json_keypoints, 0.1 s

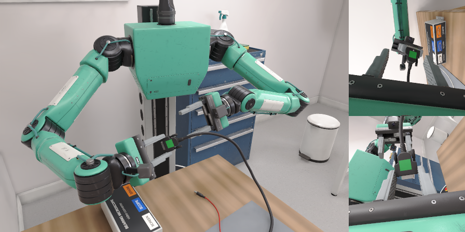R 564 -184 156, -48 88 -6, 50 21 -84, 39. L 512 -92 181, 18 -97 -18, 35 23 -91, 64. Base. Camera 1109 -355 521, -84 31 -43, 35 94 0
{"right": {"points": [620.6, -289.7, 163.6, 548.9, -190.6, 180.8, 578.4, -178.1, 131.5]}, "left": {"points": [489.5, 24.0, 202.8, 526.3, -82.2, 143.5, 497.1, -101.8, 219.4]}, "base": [0.0, 0.0, 0.000]}

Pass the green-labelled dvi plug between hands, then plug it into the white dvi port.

{"right": {"points": [617.3, -290.7, 161.7, 554.8, -188.4, 186.6, 575.5, -177.1, 143.7]}, "left": {"points": [505.1, 5.0, 193.9, 541.7, -101.7, 135.3, 510.1, -120.9, 210.3]}}
